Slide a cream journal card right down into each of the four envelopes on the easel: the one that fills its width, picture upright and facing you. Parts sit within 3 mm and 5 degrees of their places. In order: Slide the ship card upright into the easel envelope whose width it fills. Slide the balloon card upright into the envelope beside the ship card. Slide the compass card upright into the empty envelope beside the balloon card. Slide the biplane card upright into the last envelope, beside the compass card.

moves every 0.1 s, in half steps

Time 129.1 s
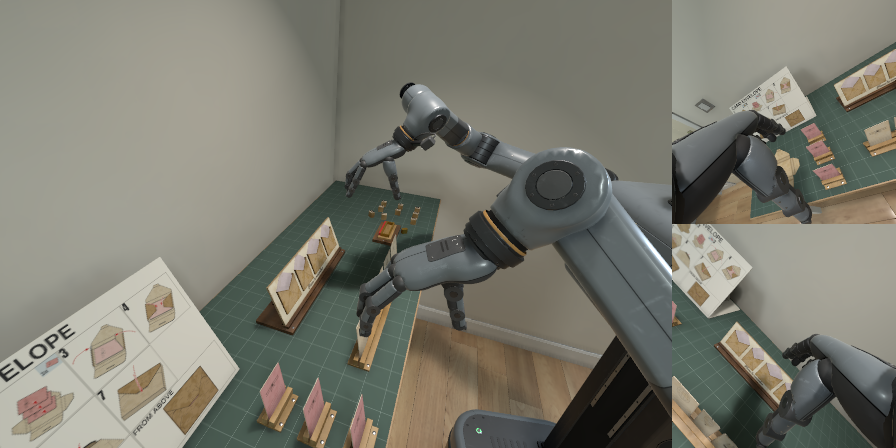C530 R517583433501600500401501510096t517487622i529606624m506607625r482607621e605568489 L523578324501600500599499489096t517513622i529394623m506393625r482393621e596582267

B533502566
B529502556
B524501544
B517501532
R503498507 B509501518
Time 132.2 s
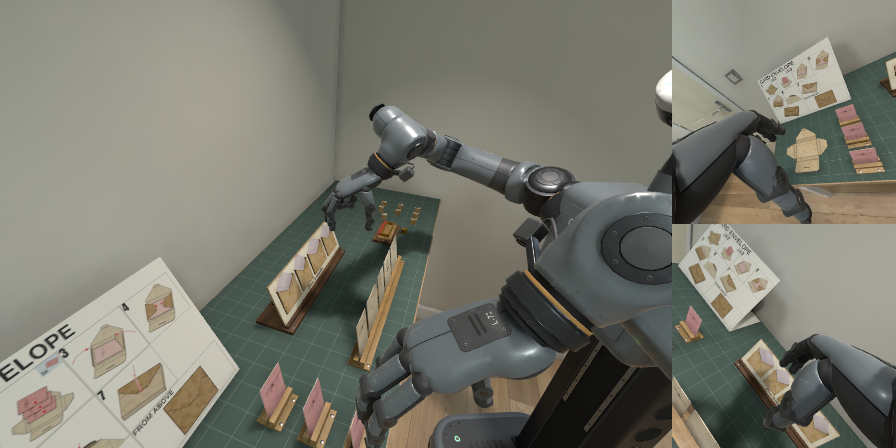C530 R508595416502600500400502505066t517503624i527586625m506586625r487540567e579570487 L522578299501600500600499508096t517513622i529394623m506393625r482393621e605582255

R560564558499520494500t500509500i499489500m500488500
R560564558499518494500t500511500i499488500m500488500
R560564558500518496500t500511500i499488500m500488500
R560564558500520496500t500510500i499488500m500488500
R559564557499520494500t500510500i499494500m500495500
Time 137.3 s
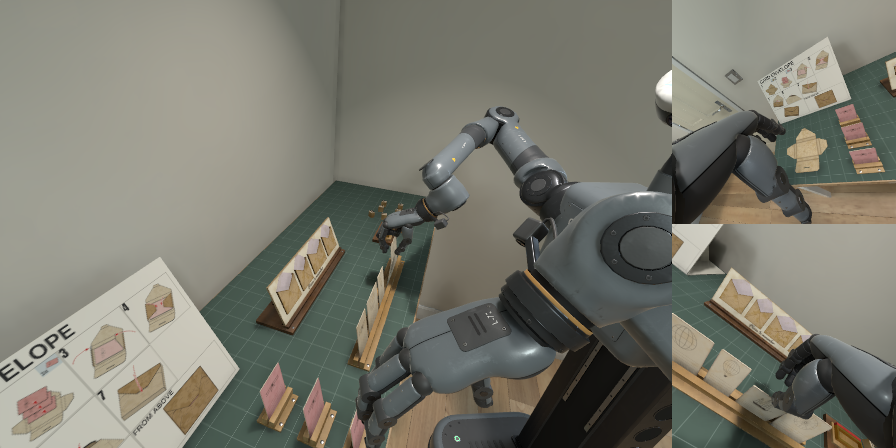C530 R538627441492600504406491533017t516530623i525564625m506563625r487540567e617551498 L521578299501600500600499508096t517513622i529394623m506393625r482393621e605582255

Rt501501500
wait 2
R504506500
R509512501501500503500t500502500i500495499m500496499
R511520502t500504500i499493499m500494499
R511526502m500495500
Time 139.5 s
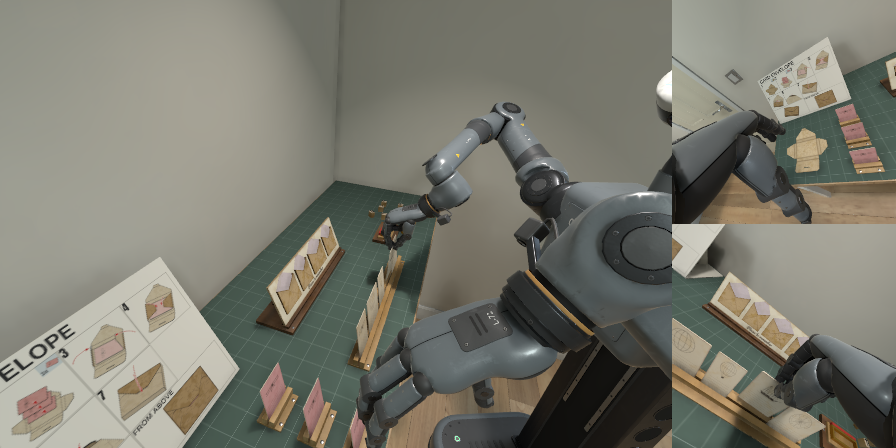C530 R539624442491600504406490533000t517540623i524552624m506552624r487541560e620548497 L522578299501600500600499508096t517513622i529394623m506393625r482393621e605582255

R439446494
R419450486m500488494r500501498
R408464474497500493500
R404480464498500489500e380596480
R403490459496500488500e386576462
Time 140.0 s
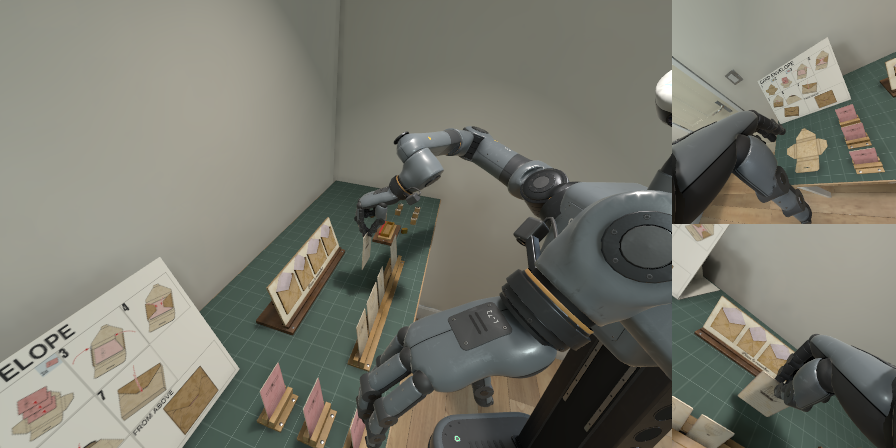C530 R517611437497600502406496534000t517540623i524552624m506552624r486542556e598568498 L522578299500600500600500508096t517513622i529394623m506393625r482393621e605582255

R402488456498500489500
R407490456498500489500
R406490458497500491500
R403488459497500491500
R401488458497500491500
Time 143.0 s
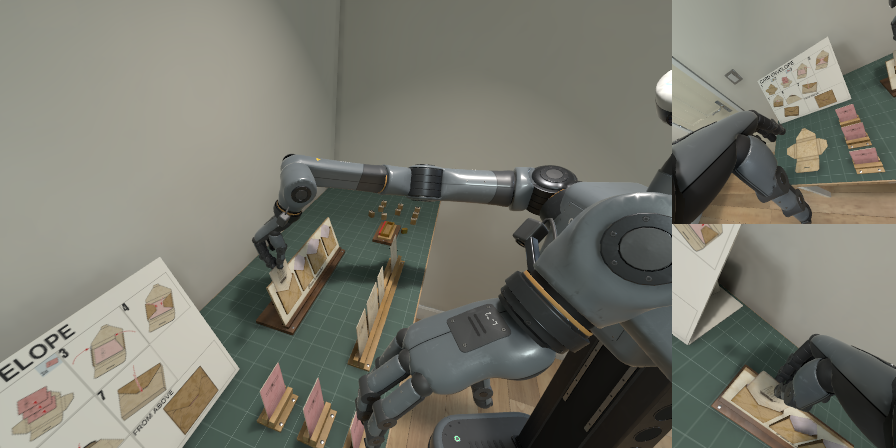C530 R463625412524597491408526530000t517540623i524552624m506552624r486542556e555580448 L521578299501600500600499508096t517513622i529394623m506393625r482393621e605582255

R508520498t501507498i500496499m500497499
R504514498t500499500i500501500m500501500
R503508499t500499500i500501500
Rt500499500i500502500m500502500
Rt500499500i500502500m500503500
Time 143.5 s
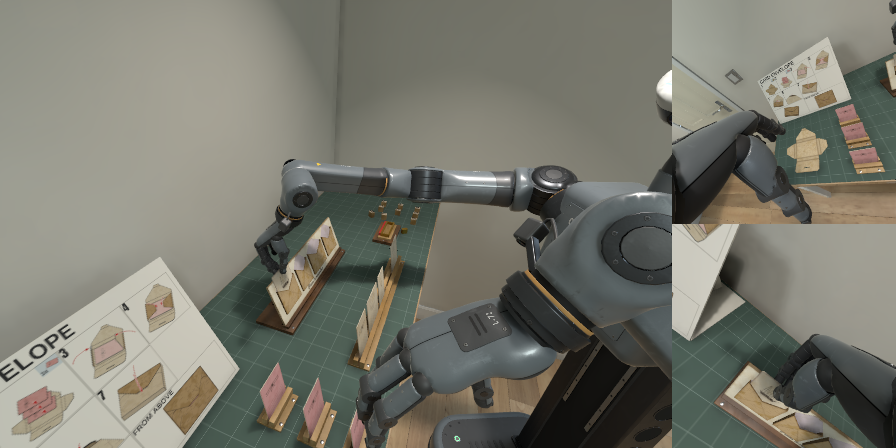C530 R464627412525596490408527530000t517537623i524555625m506553624r486542556e555581448 L522578299501600500600499508096t517513622i529394623m506393625r482393621e605582255

R500502500t500495500i501506500m500508500r500499502
Rt500492500i501507500m500511501r500499505
Rt500494500m500511501r500500506
R500498500t500498500m500504500r500499506
R497488501i500502500m500499500r500499505
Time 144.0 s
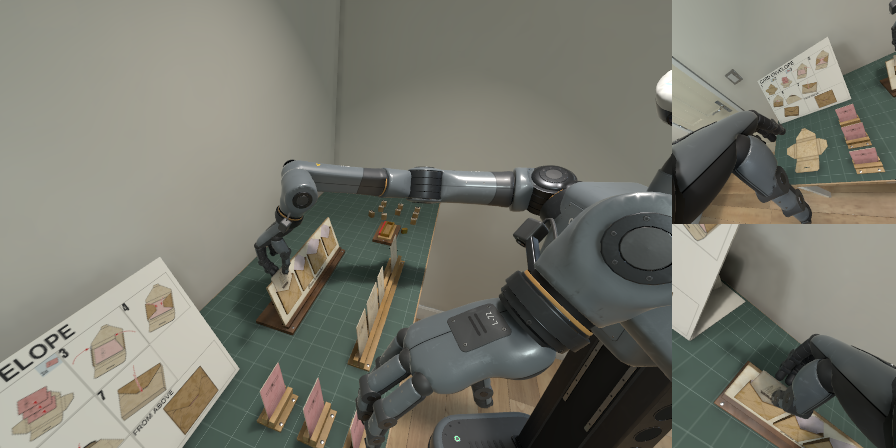C530 R464627412525596490408527530016t517531623i525562625m506565624r487541563e555581448 L521578299501600500600499508096t517513622i529394623m506393625r482393621e605582255

R493474503i500501500r500499504
R507464507
R530464512501500503500
R562480519504502505500
R591498521503502507500
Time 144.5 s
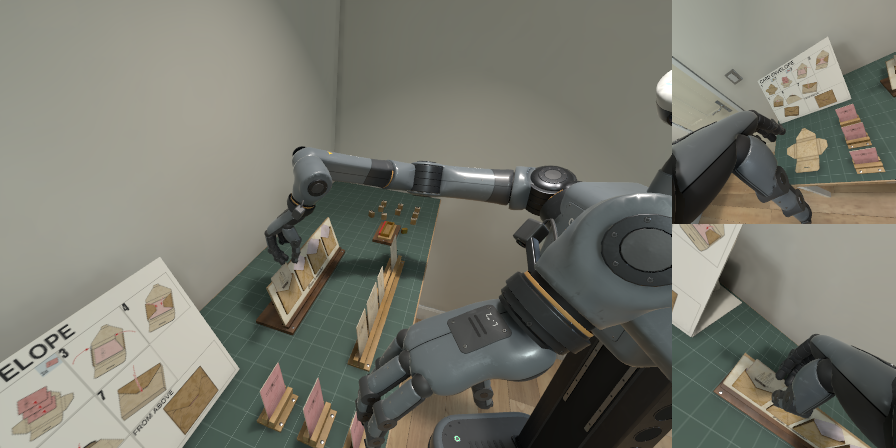C530 R470620414523597491408524531015t517531623i525562625m506563624r487540566e558580457 L521579299501600500600499508096t517513622i529394623m506393625r482393621e605582255

R608508520503502507500
R613510521503500507500
R614510519504500505500e559510578
R611510519504502505500
R610510521503502507500
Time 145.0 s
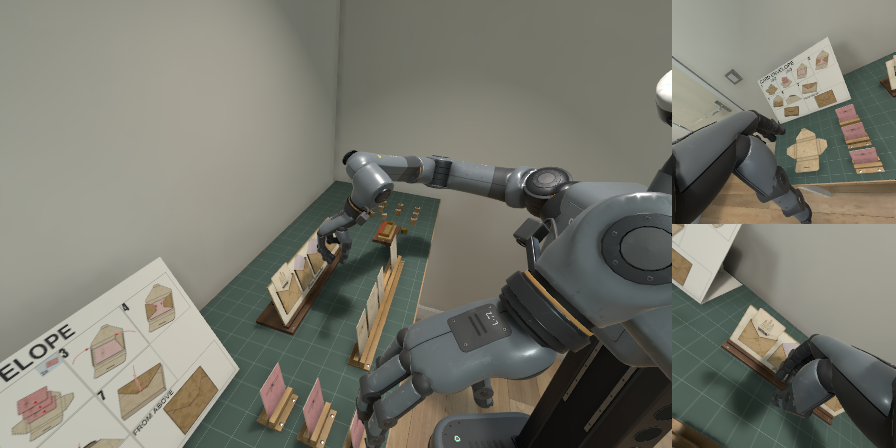C530 R502623420514599495407515533015t517531623i525562625m506563624r487540566e574584481 L521578299501600500600499508096t517513622i529394623m506393625r482393621e605582255

R611510519503500507500
R610510518504500505500
R602510519504502505500
R575516513502502504500
R542524506502500501500
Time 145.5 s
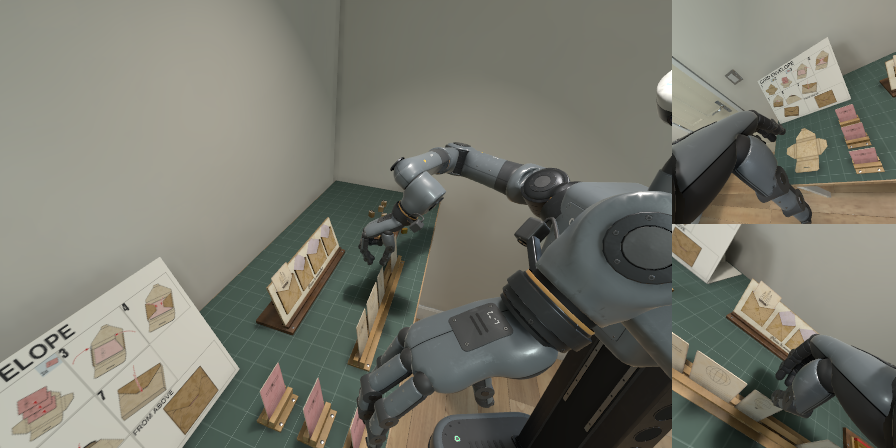C530 R527626425507600498406508534015t517531623i525562625m506563624r487540566e591577495 L522578299501600500600499508096t517513622i529394623m506393625r482393621e605582255

R516520501
hold
hold
hold
R500500500
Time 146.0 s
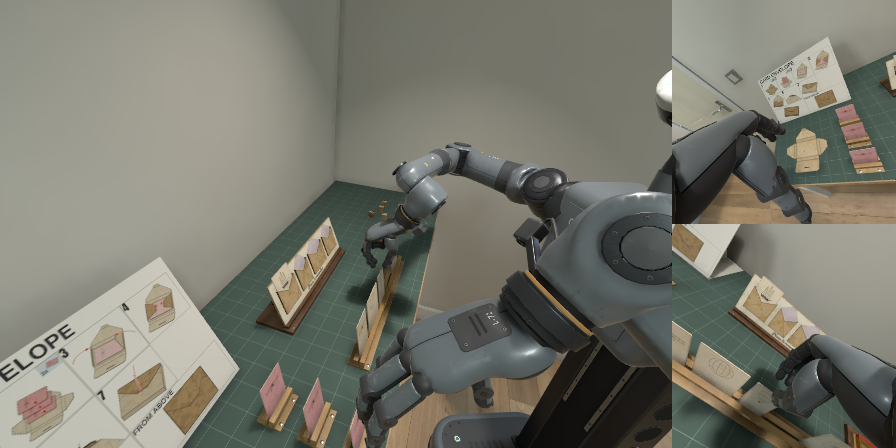C530 R528628425508600498406508534015t517531623i525562625m506563624r487540566e592577495 L522578299501600500600499508096t517513622i529394623m506393625r482393621e605582255

hold
hold
hold
R502506501
R503514499t500502500i500497500m500497500
R503522499t500504500i500495500m500495500
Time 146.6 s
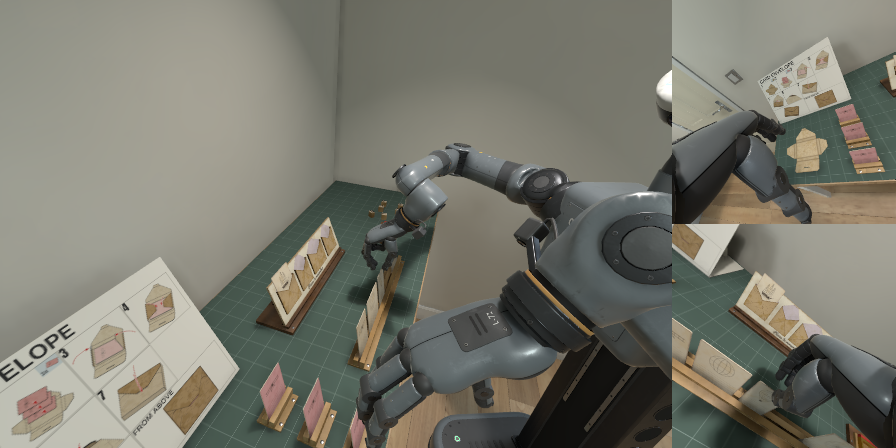C530 R528629425508600498406508534014t517532623i525562625m506562625r487540566e592578495 L522578299501600500600499508096t517513622i529394623m506393625r482393621e605582255

R504526498i500495500m500495500
R506522499t500504500i500495500m500495500
R504516500t500504500i500495500m500495500
R503510499i499494500m500495500
Rt500504500m500496500
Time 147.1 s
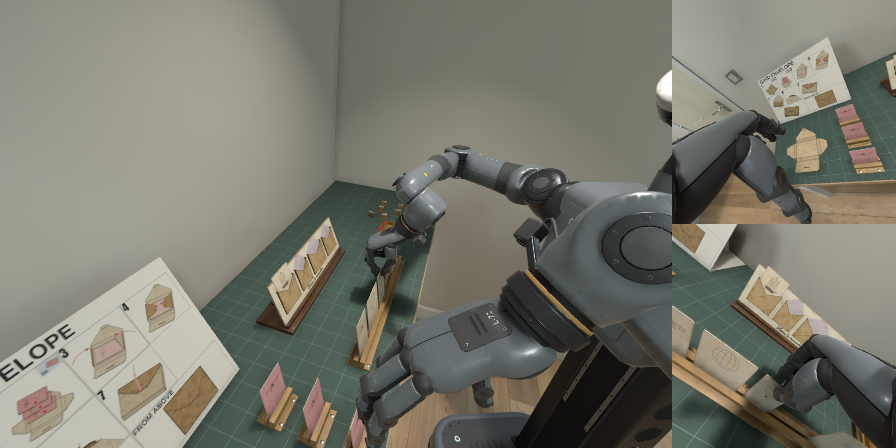C530 R529635424508600498406508534000t517537623i524553625m506553625r487540566e592580495 L522578299501600500600499508096t517513622i529394623m506393625r482393621e605582255

Rt500501500i500498500m500499500
Rt501510496i500495497m500496497r500500499
Rt503521491i499489495m500491494r500500497
Rt504528487i499485493m500487492
R500496500t504526488r500500497
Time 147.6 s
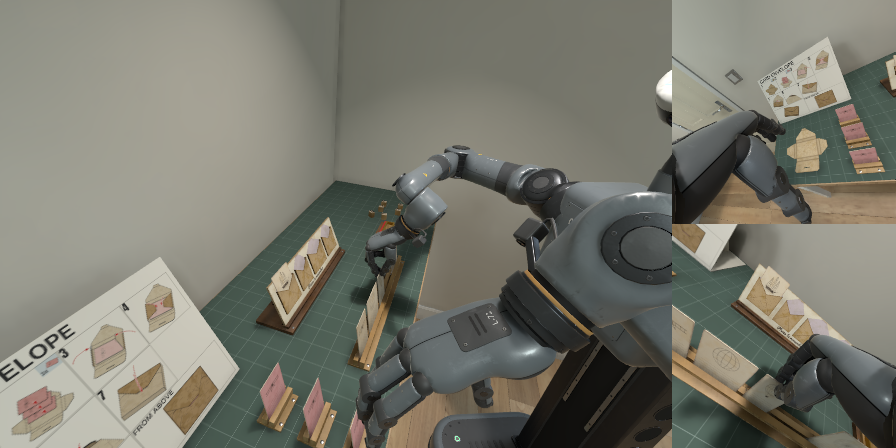C530 R529635424508600498406508534000t517540623i524552624m506552624r487540564e592580495 L522578299501600500600499508096t517513622i529394623m506393625r482393621e605582255

R497484501r500500497
R493470503r500500497
R488456504r500500497
R481448507
R463444509r500501497
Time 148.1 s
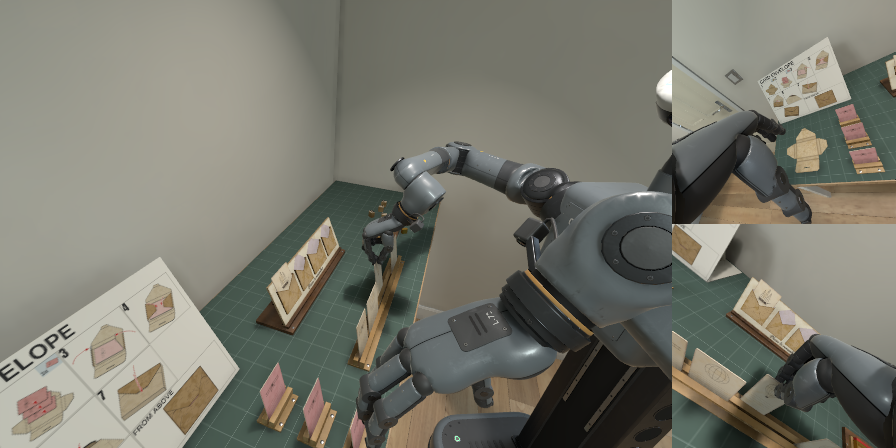C530 R525624425508600498406508534000t517540623i524552625m506552624r487540559e592577495 L522578299501600500600499508096t517513622i529394623m506393625r482393621e605582255

R444446514
R421450516498500499500
R404458516498500496500r500501499
R393466514497500493500
R390474512498500492500
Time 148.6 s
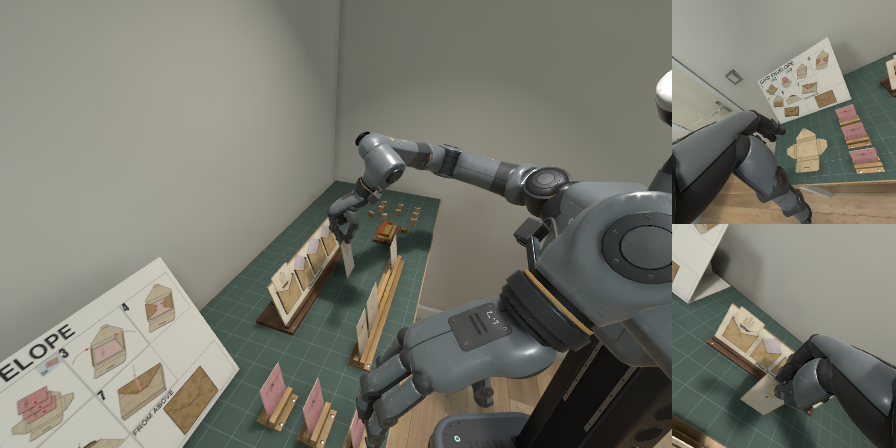C530 R501612430513599496407513533000t517540623i524552625m506552624r487542557e581577488 L522578299500600500600500508096t517513622i529394623m506393625r482393621e605582255

R388476511498500492500e435512442
R388476511497500493500
R393478512497500493500
R403480511499500494500
R426484507499500497500
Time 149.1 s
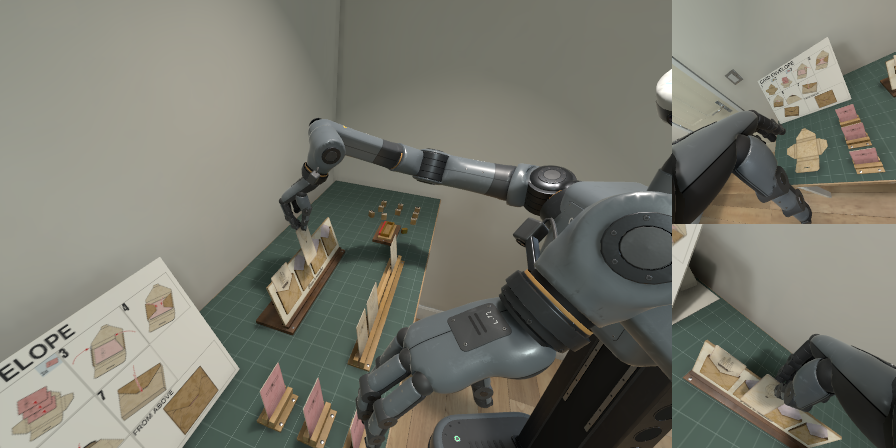C530 R474607433521597493408522532000t517540623i524552625m506552624r487542557e564576470 L521578299501600500600500508096t517513622i529394623m506393625r482393621e606582255

R453490506498502499500
R478496505
hold
R500500500
hold
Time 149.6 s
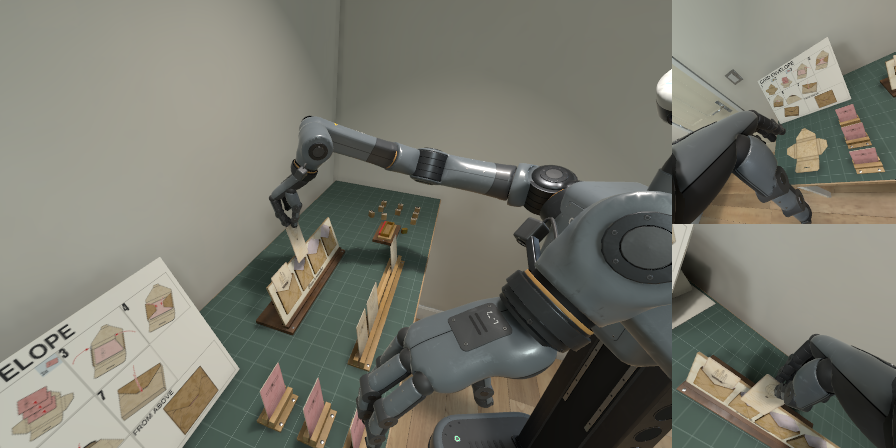C530 R470606433522597493408523533000t517540623i524552625m506552624r487542557e561574464 L522578299501600500600499508096t517513622i529394623m506393625r482393621e606582255

hold
R493506503501500503500
R488512507
R486522507500498504500
R487528506
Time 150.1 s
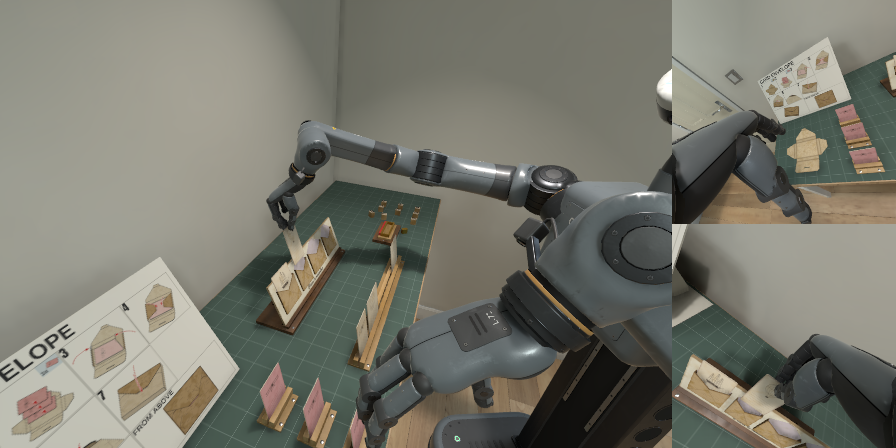C530 R467610434519598493408520532000t517540623i524552625m506552624r487542557e561575464 L522578299501600500600499508096t517513622i529394623m506393625r482393621e605582255

R496530502
R506528499499500502500
R511530498498500499500
R512534496
R512542496499500494500
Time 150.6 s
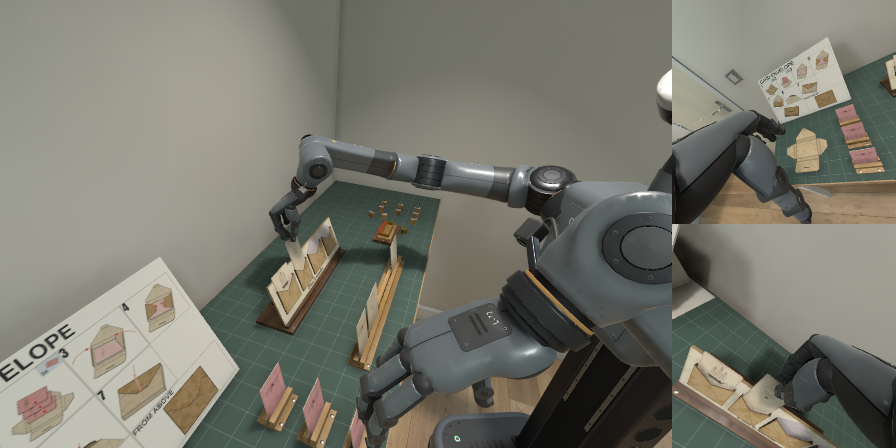C530 R468617434520598492408521532000t517540623i524552625m506552624r487542557e562579466 L522578299501600500600499508096t517513622i529394623m506393625r482393621e605582255

R512544496497500493500
R510538495
R509528497499500497500t503519492i499488495m500491496
R508520498499500497500t501507498i500496499m500497499
R506516499499500497500t500499500i500501500m500501500
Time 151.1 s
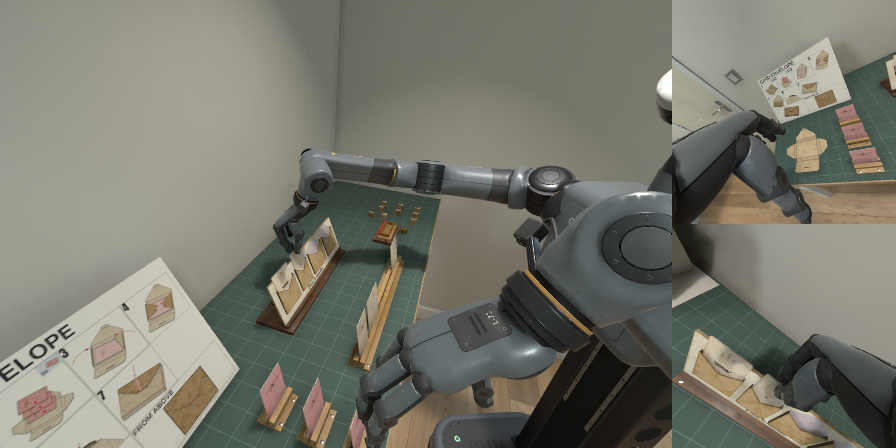C530 R471626433524597491409525532000t517540623i524553625m506552624r487542557e563583467 L522578299501600500600499508096t517513622i529394623m506393625r482393621e605582255

R503508499t500499500i500501500
Rt500499500i500502500m500502500
Rt500499500i500502500m500503500
Rt500495500i501507500m500508501r500499501
Rt500492500i501508500m500510501r500499505
R500498500t500494500m500511501r500499505
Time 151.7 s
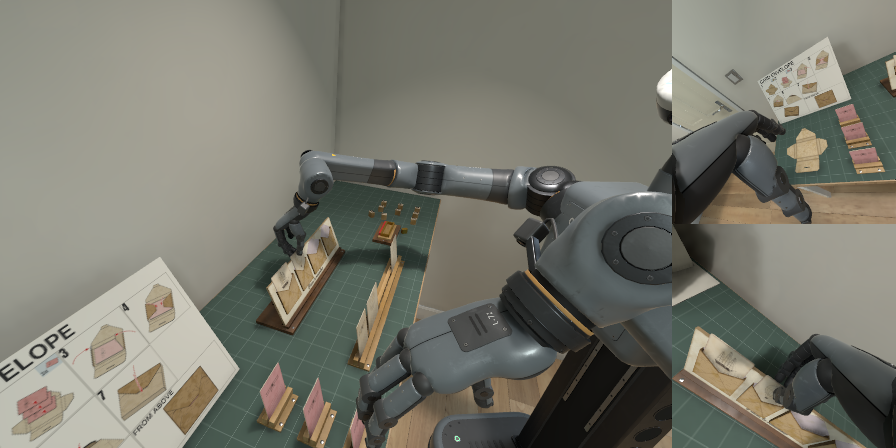C530 R472627433524597491409526532010t517534623i525560625m506560624r487541559e563583467 L522578299501600500600499508096t517513622i529394623m506393625r482393621e606582255

R494484501t500498501m500504501r500499506
R495470504m500500501r500499505
R511464512m500498500
R533468523501500503500r500500502e524498540
R564482537501500506500e550508570
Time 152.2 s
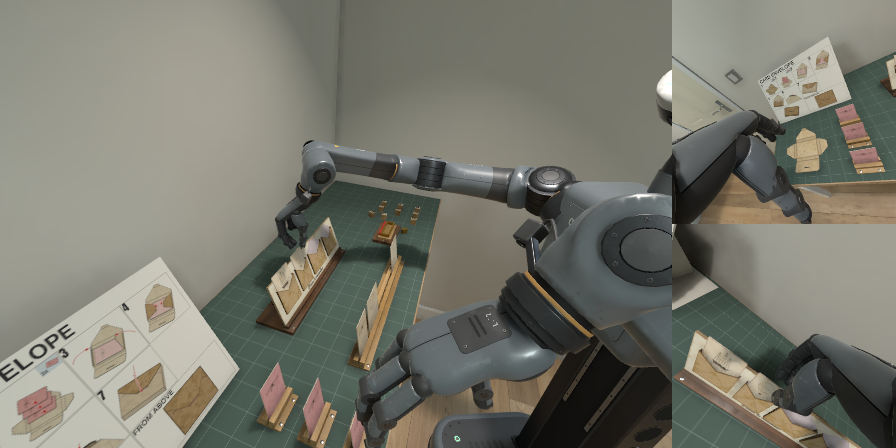C530 R474621435523597491409525532015t516531624i525563625m506563625r487540566e565581470 L521579299501600500600499508096t517513622i529394623m506393625r482393621e605582255

R590500544503500507500r500500501e572510587
R603506547503500507500
R607508545501500506500
R605508544502502504500
R605508544502502504500
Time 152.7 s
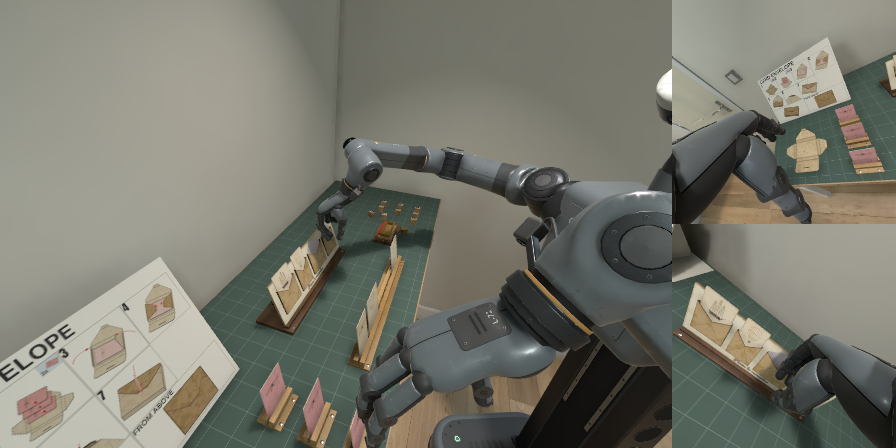C530 R500621448516599494407517533015t516532624i525563625m506563625r487540567e589579493 L522578299501600500600499508096t517513622i529394623m506393625r482393621e605582255

R605508544502500504500
R604508546502500504500
R602508545502500504500
R598508540502500504500e608338470
R595508537500500504500e600346441
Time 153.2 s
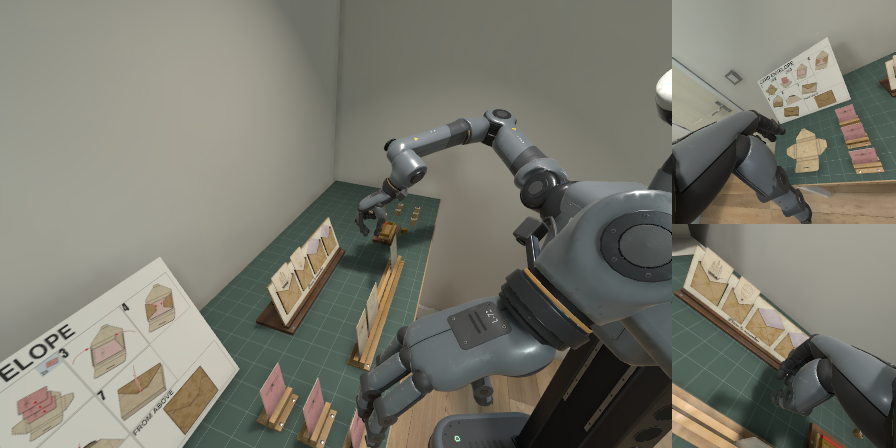C530 R525623458511599497406512533015t516532624i525563625m506563625r487540567e619548497 L522578300501600500600499508096t517513622i529394623m506393625r482393621e605582255

R591508540500502504500
R567514529501502503500
R536522514
R513520506
R501510503500500500500
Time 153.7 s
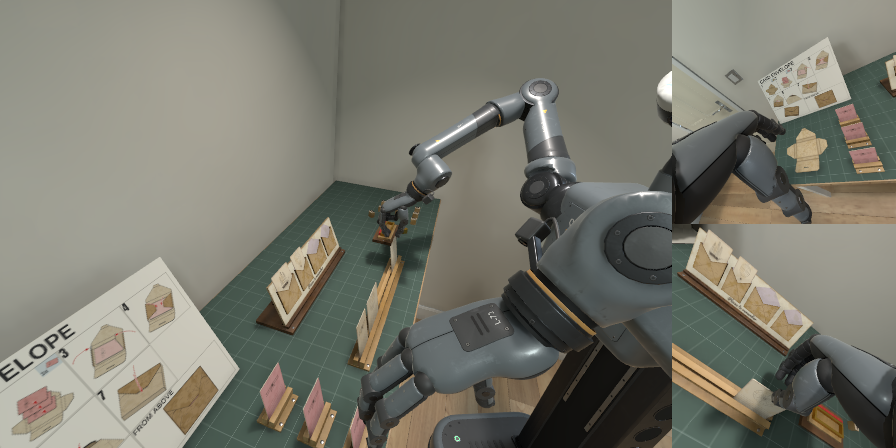C530 R543628465508600498406508534015t516532624i525563625m506563625r487540567e632531487 L522578299501600500600499508096t517513622i529394623m506393625r482393621e605582255

hold
hold
hold
hold
hold
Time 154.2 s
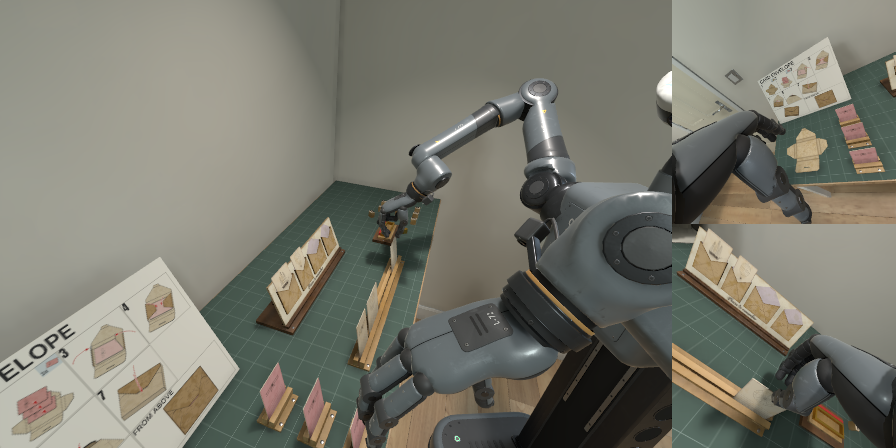C530 R542628465508600498406508534015t516532624i525563625m506563625r487540567e632531487 L522578299501600500600499508096t517513622i529394623m506393625r482393621e605582255

R503506499
R506512499500498500500t500505500i500496500m500497500
R506518499t500507500i499494500m500495500
R506522499i499494500m500495500
R506520499t500507500i499493500m500495500
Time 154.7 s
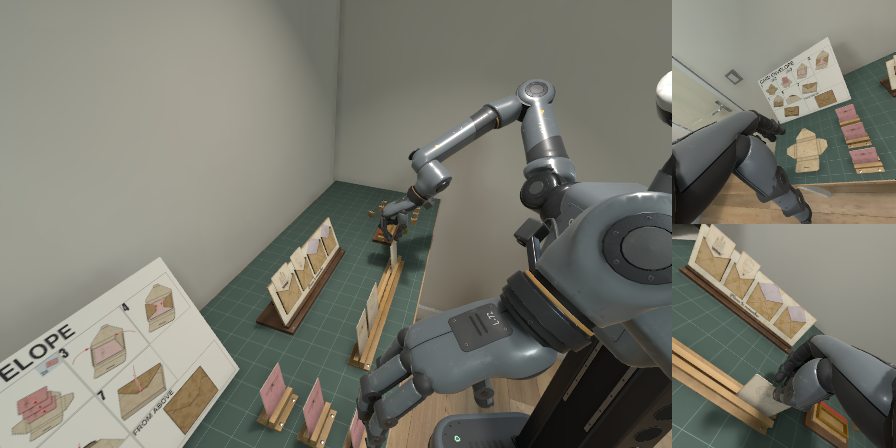C530 R543632465508600498406508533004t516537624i524558625m506558625r487540567e630532488 L522578299501600500600499508096t517513622i529394623m506393625r482393621e605582255

R503514499t500505499i499494499m500495500
R500508500m500495500
Rt501507498i500495499m500498499
R502502501t503519493i499491496m500494496r500500498
Rt504529487i499486493m500490493r500500497
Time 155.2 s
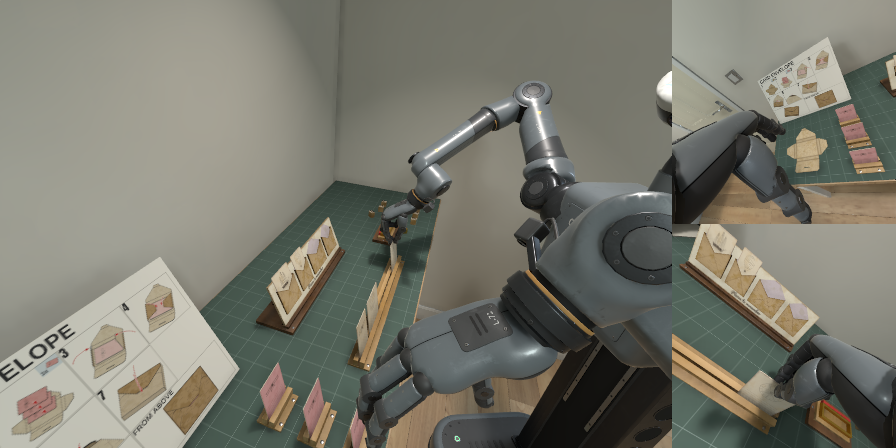C530 R544633465508600498406508533000t516541624i524554625m506554624r487540566e630533489 L522578299501600500600500508096t517513622i529394623m506393625r482393621e605582255

Rt505531485i499484492m500488493r500500497
Rt505529486r500500497
R499498502r500500497
R496488502i499483493r500500497
R493472503r500500497
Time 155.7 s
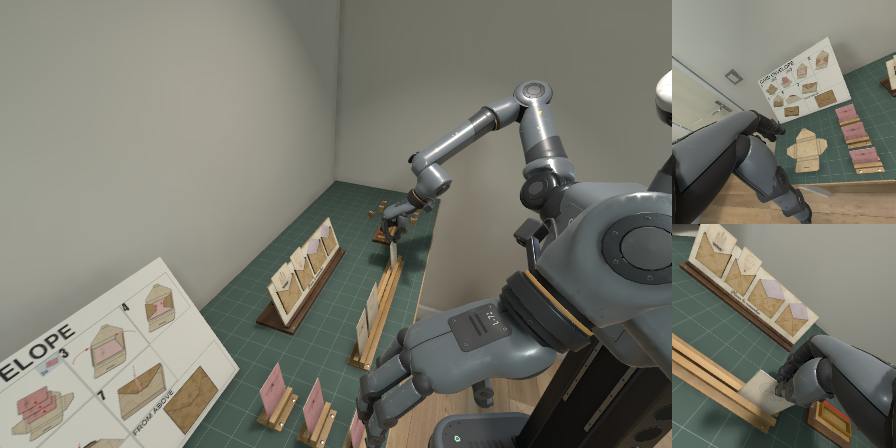C530 R544633465508600498406508533000t516542623i524554625m506554624r487540561e630533488 L522578299501600500600499508096t517513622i529394623m506393625r482393621e605582255

R490458501
R484450502r500501497
R469446504
R448448507
R425454502501500498500r500501499
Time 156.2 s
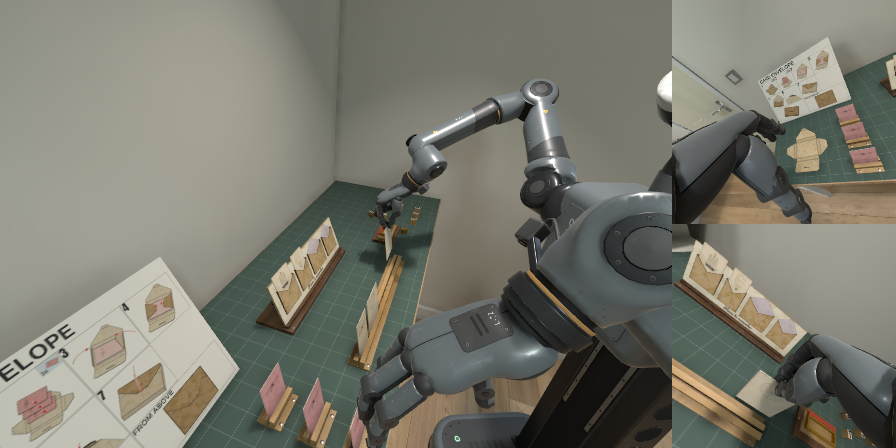C530 R538621466508600498406508533000t516542623i524554625m506554624r487541558e631532488 L522578299500600500600500508096t517513622i529394623m506393625r482393621e605582255

R410458496
R409470489499498497500
R416480486498500496500
R414484485499502494500e398642525
R404482479499502494500e382614491
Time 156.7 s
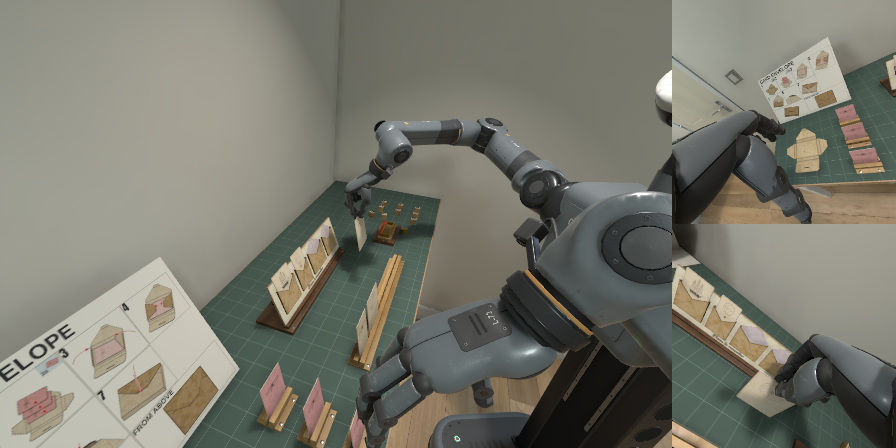C530 R513612464512599496407513534000t516542623i524554625m506554624r487542557e609563500 L522578299500600500600500508096t517513622i529394623m506393625r482393621e605582255

R395482470499500494500e380578465
R394482469499498494500
R397480472499500494500
R404482476499500494500
R418484480500500496500
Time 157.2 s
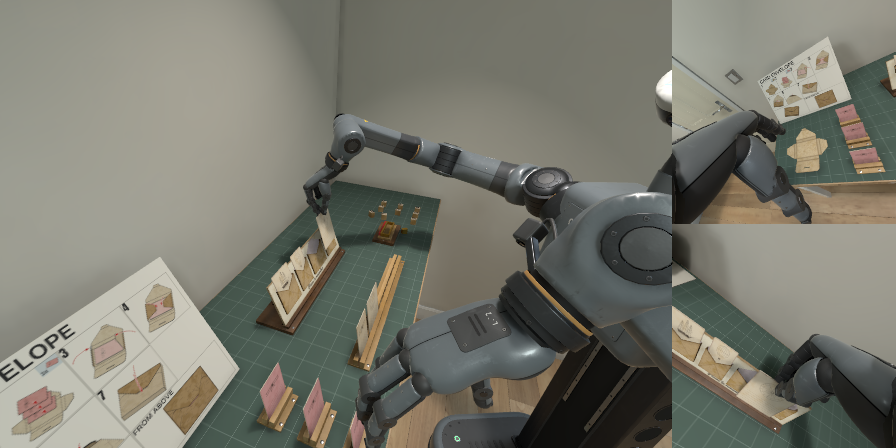C530 R488608457519598493408520533000t516542623i524554625m506554624r487542557e578576486 L521578299501600500600499508096t517513622i529394623m506393625r482393621e605582255

R442490486501500498500
R467494493
hold
R498496503
hold
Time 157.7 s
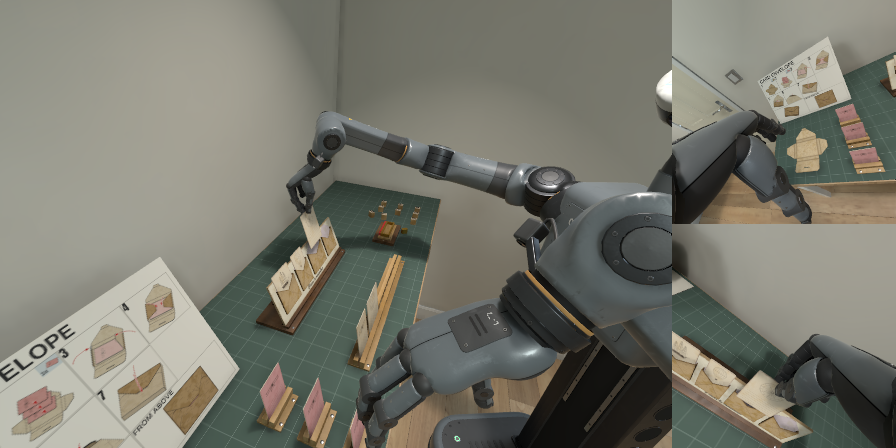C530 R477606455521597493408522533000t516542623i524554625m506554624r487542557e571575479 L522578299501600500600499508096t517513622i529394623m506393625r482393621e605582255

hold
hold
R493506503
R488512507497502501500
R486520507496502502500
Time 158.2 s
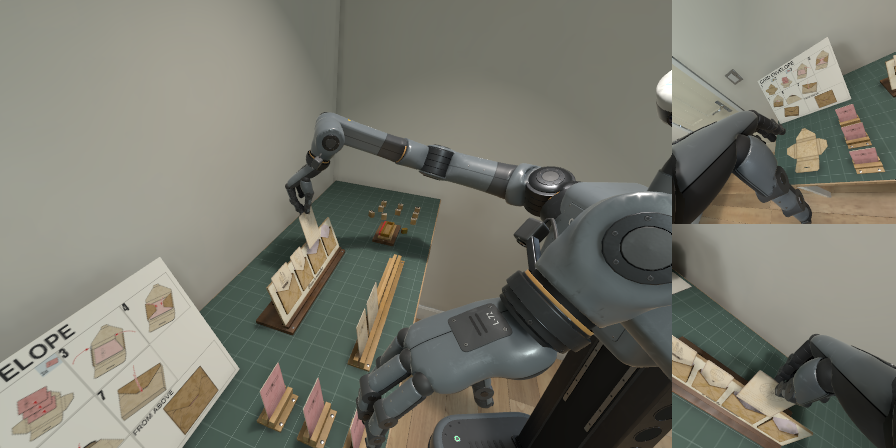C530 R476607455521598493408522533000t516542623i524554625m506554624r487542557e570576478 L522578299501600500600499508096t517513622i529394623m506393625r482393621e605582255

R487526506496502502500
R496528502
R506526499
R511532498
R514536497499500497500
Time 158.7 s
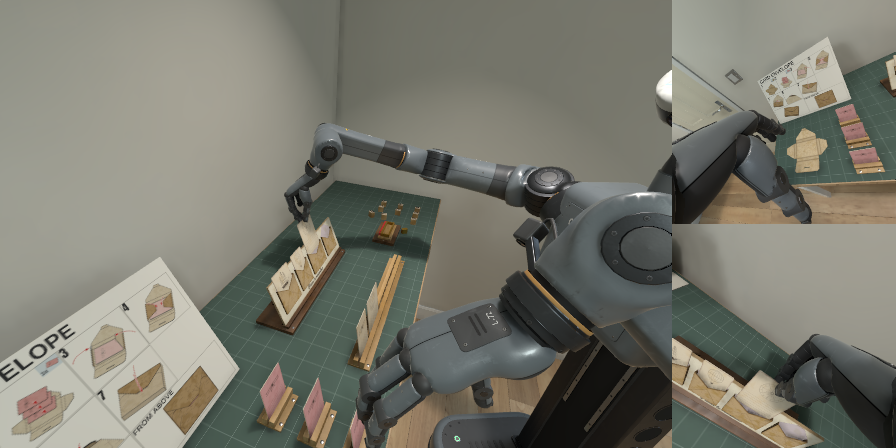C530 R475615456520598491408522534000t516542623i524554625m506554624r487542557e572579479 L522578299501600500600499508096t517513622i529394623m506393625r482393621e605582255

R514542497497502493500
R512542496497500493500
R510538495498500496500
R509528497499500497500t504522490i499487494m500491495r500501500
R507520500499500497500t501508498i500495499m500497499
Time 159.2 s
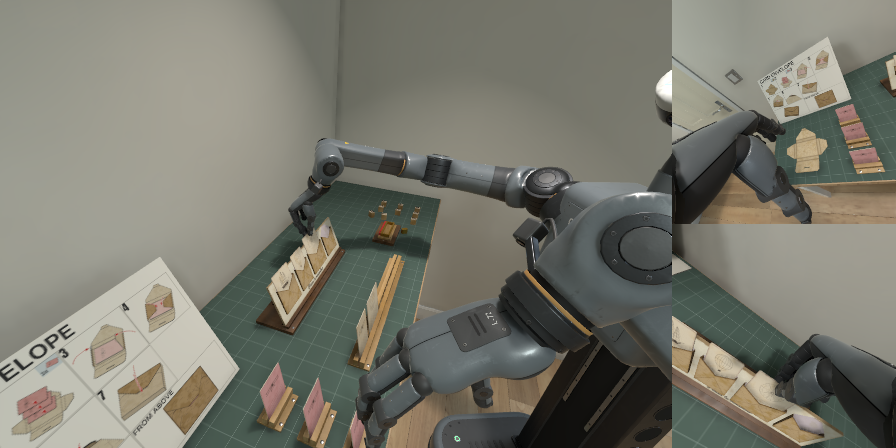C530 R479625455524596489410527534000t516542623i524554625m506554624r487542557e573583480 L521578299501600500600499508096t517513622i529394623m506393625r482393621e605582255

R506514499t500499500i500501500m500501500r500499500
R503508499t500499500i500501500m500501500r500499500
Rt500499500i500502500m500502500
Rt500498500i500502500m500502500
Rt500494499i501506499m500506499r500500502
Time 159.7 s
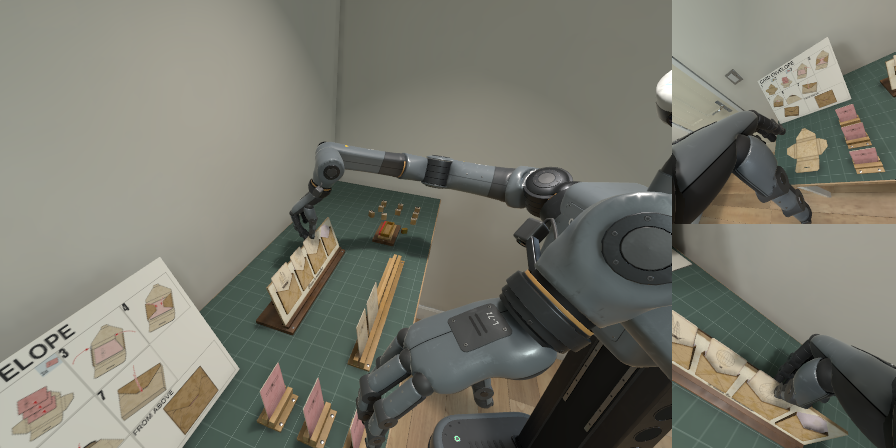C530 R479627455525596489410527534001t516539624i524556626m506557624r487542557e573583481 L522578299501600500600499508096t517513622i529394623m506393625r482393621e605582255

Rt501491499i501507499m500508500r500499505
R500498500t501493500m500505501r500499505
R497488501i500502500m500501501r500499506
R493474500r500500505
R496464488r500500504
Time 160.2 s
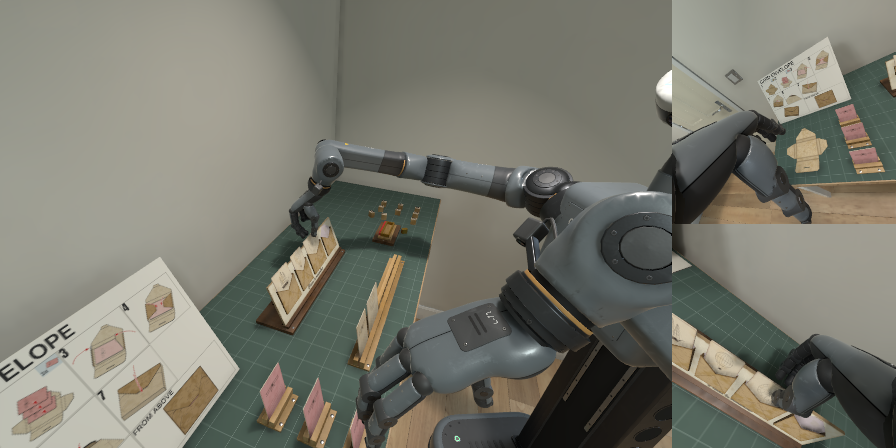C530 R479624455525596489410527534015t517531624i525563625m506563625r487540565e573582480 L522578299501600500600499508096t517513622i529394623m506393625r482393621e605582255

R504462472501500503500
R521478445502500504500e502502501
R538496422504500505500
R548506412503498507500
R549508410503498507500
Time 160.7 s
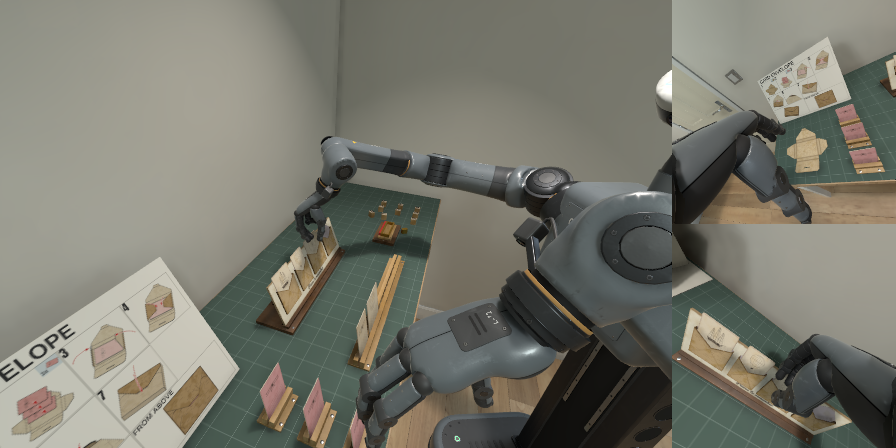C530 R485620439521597491409522534015t517531624i525562625m506562625r487540567e573582481 L522578299501600500600499508096t517513622i529394623m506393625r482393621e605582255

R547508409502500504500
R548508407502500504500
R548508407503498507500
R547506409503498507500
R546506411504498505500e476514468
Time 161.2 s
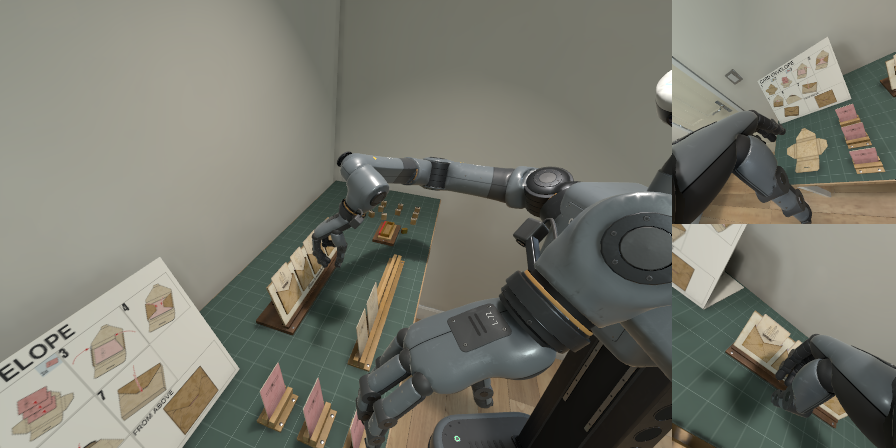C530 R498622413515599494407516534015t517531624i525562625m506562625r487540567e570584477 L522578299501600500600499508096t517513622i529394623m506393625r482393621e605582255

R547506409504498505500e473516461
R548508407503500507500
R547508409503500507500
R545508415502498504500
R541510426502498504500
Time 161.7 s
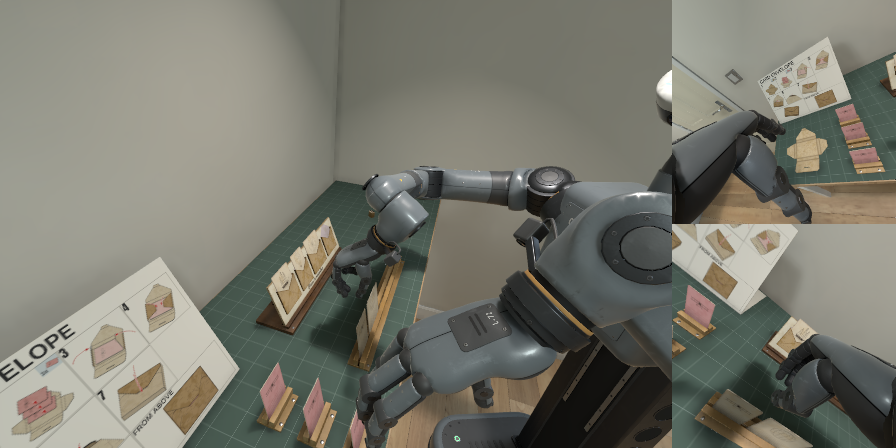C530 R510624389509600498406510533015t517531624i525562625m506562625r487540567e562587464 L522578299501600500600499508096t517513622i529394623m506393625r482393621e605582255

R527518451
R514522478
R505516496
hold
hold
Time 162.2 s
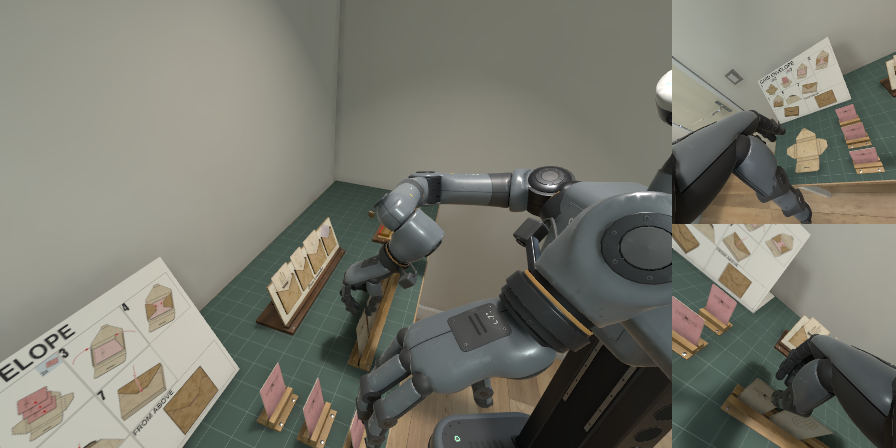C530 R514628382508600498406508533015t517531624i525562625m506562625r487540567e560588460 L522578299501600500600499508096t517513622i529394623m506393625r482393621e605582255

hold
hold
R499506502
R499514502500502500500t500503500i500497500m500497500
R500522500t500505500i500495500m500495500
